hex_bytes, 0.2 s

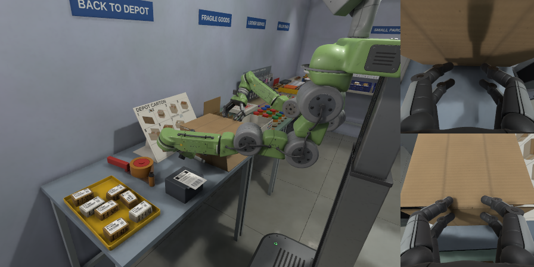R 183 431 1164, -41 76 -51, -78 0 63, 51, tips 19 -33 146, 18 34 147, -18 34 147, -18 -34 147. L 6 543 938, 48 63 61, 79 1 -62, 50, tips 18 32 147, 18 -33 147, -18 -33 147, -18 33 147. Base. Camera 614, 1 41 91, 100 -3 0

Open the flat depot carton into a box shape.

8C88009497E76EE80697380080080080080080080080080080080D8067BB7FE6C580395A7FA9B5800800800800800800800800800800800800800800800
